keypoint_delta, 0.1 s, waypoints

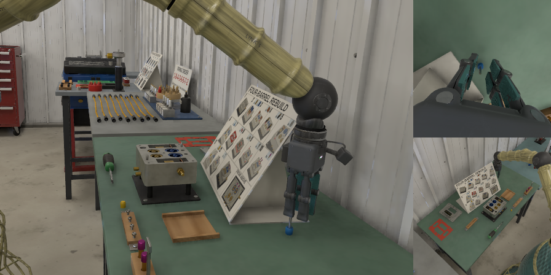R 217 344 771, -1 100 0, -56 0 -83, 28. Base. Camera 413, 1 26 97, 100 -6 0

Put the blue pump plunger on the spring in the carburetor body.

R500511500501500499500500500 B500500500
